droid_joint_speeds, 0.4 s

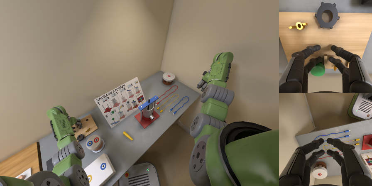R joints 42 57 28 19 132 132 -19, 541 -612 280, 0 0 -100, -32 95 0, 6, tips 18 -11 146, 18 11 147, -18 11 146, -18 -11 146. L joints 31 14 30 51 141 116 49, 504 450 39, 0 0 -100, -48 88 0, 27, tips 19 22 146, 18 -21 147, -18 -17 147, -18 17 147. Torso joints 835. Base. Camera 112 -15 819, 65 -12 -75, -18 -98 0

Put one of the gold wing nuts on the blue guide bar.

[0.00, 0.00, 0.00, 0.00, 0.00, 0.00, 0.00, 0.95, 0.000, 0.000, 0.000, 0.000, 0.000, 0.000, 0.000, 0.000, 0.000, 0.000, 0.000, 0.000, 0.05, 0.04, 0.19, -0.08, -0.12, 0.24, -0.64, 0.82, 0.000, -0.003, 0.000, 0.000, 0.005, 0.000, 0.000, 0.004, -0.001, 0.000, -0.003, -0.001, 0.000, 0.000, 0.000, 0.000]
